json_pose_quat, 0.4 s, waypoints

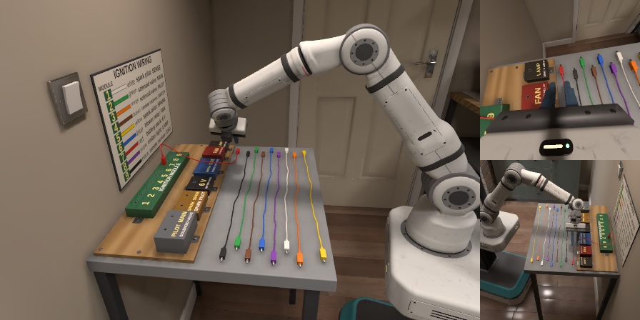R 686 -84 938, 18 -65 -74, -98 -21 -5, 17. Base. Camera 279 785 1350, 36 -81 -46, -92 -39 -4
{"arm": {"position": [0.686, -0.084, 0.938], "rotation": [0.208, 0.719, -0.594, 0.295], "gripper": 0.017}, "base": [0.000, 0.000, 0.000]}

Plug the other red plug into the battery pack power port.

{"arm": {"position": [0.683, -0.112, 0.898], "rotation": [0.238, 0.737, -0.553, 0.309]}}
